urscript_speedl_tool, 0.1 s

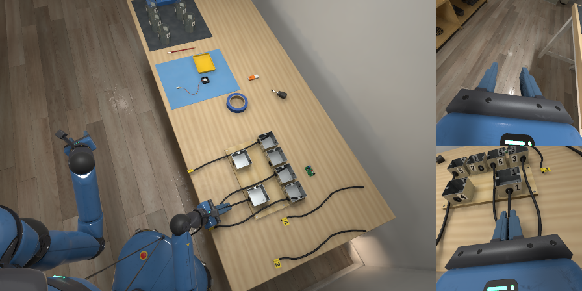R 96 984 169, 78 51 37, 42 1 -91, 7. L -507 886 421, -46 57 68, 83 0 56, 48. Base. Camera 1048, 6 91 41, 100 -6 0

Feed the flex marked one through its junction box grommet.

speedl(in_tool([0.000, 0.003, 0.002, 0.00, 0.00, 0.00]), a=5) # right
rq_move(255) # right
speedl(in_tool([0.000, 0.000, 0.000, 0.00, 0.00, 0.00]), a=5) # left
rq_move(124) # left
set_base([0.000, 0.000, 0.00])
